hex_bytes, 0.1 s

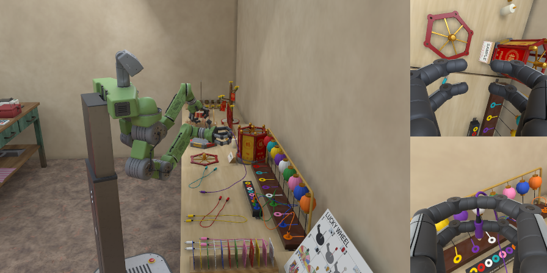R 140 669 1819, 95 0 -32, -32 23 -92, 0, tips 18 -6 130, 18 4 130, -18 11 128, -18 -11 128. L -25 721 2292, 38 86 35, 84 -48 26, 28, tips 18 22 131, 18 -22 131, -18 -22 131, -18 22 131. Base. Camera 1019, 0 34 94, 100 0 0

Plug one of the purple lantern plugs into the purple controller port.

7198868FB76E8397A0FFF800800800800800800800800800800800800800800800800800800C62800800800800800800800800800800800800800800800
